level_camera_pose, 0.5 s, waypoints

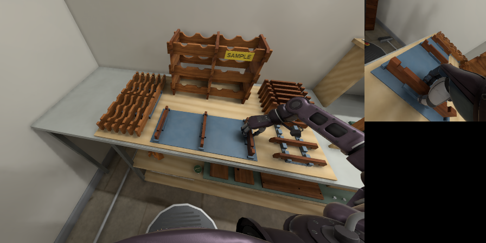R 303 497 323, -1 100 -1, -98 -1 17, 20, tips 10 23 104, 18 56 105, 4 56 105, -8 36 47, -17 29 51. Base. Head -3 51. Camera 1340, 0 78 63, 100 0 0
R576624331499600499402499517020t500500500i500500500m500500500r500500500l500500500 B500500500 E500500

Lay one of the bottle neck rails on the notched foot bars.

R576617331499600499402499517011t503508499i501496500m501497499r500498507l499504499
